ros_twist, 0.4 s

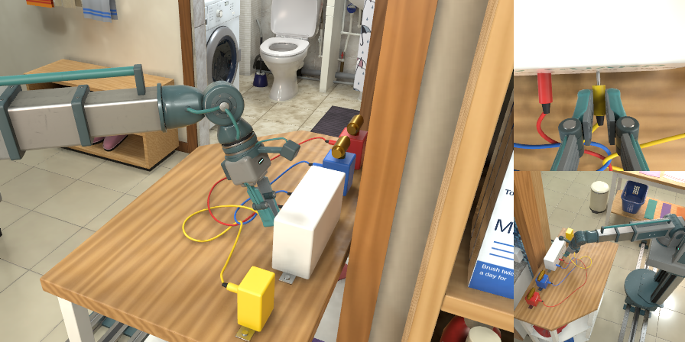R 687 354 57, 43 0 -90, 0 -100 0, 11. Base. Camera 946 -308 575, -34 79 -51, 91 41 2

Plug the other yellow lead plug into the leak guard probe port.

twist: {linear: {x: 0.024, y: -0.001, z: 0.000}, angular: {x: 0.00, y: 0.00, z: 0.00}}
gripper: {position: 0.000}
cmd_vel: {linear: {x: 0.000, y: 0.000}, angular: {z: 0.000}}
